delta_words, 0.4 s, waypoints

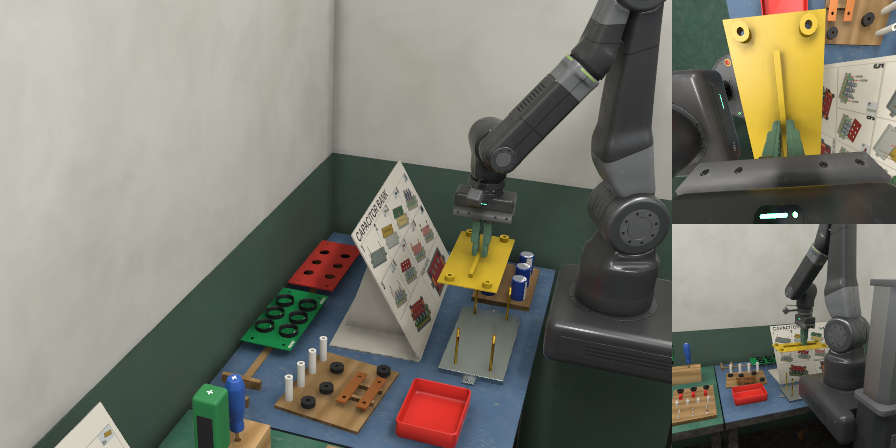R 293 750 1458, 0 100 -1, -95 0 33, 7. Base. Camera 1766, 1 43 90, 100 -2 0

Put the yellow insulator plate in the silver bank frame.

R right 35 up 2 away 36 tipaway 0 close 7 B500500500
